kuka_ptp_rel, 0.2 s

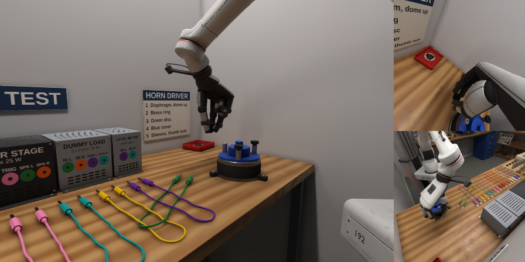R joints 46 28 89 -62 75 78, 404 -541 939, -1 1 -100, -59 -81 0, 17, tips 21 46 176, 34 84 178, 9 85 177, -14 60 80, -31 59 73. Torso joints 465. Base. Camera 422 260 1038, 4 -99 -14, -100 -4 0

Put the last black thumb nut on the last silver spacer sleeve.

PTP_REL {A1 0.81, A2 -7.43, A3 9.83, A4 1.88, A5 -11.60, A6 -3.73}
GRIP(2.0)
